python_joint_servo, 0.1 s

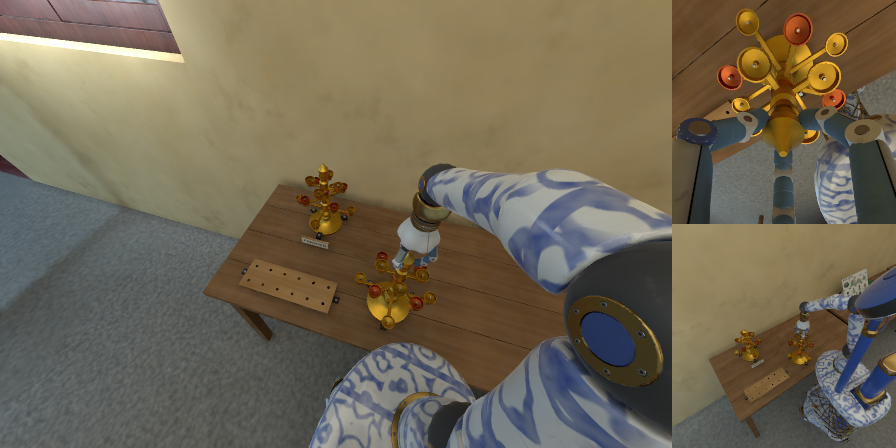R joints -42 5 -16 119 2 55 169, 376 161 296, 0 0 -100, -81 -59 0, 31, tips 0 -24 146, 20 12 146, -21 11 146. Torso joints 545. Base. Camera 8 185 828, 57 28 -78, 44 -90 0
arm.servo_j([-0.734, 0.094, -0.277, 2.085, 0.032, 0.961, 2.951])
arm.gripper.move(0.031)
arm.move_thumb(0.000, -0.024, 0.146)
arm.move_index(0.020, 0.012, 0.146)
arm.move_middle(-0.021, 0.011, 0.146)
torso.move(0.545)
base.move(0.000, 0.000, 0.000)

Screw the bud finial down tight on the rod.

arm.servo_j([-0.736, 0.097, -0.278, 2.082, 0.032, 0.965, 2.987])
arm.gripper.move(0.016)
arm.move_thumb(0.000, -0.015, 0.143)
arm.move_index(0.007, 0.007, 0.140)
arm.move_middle(-0.008, 0.003, 0.140)
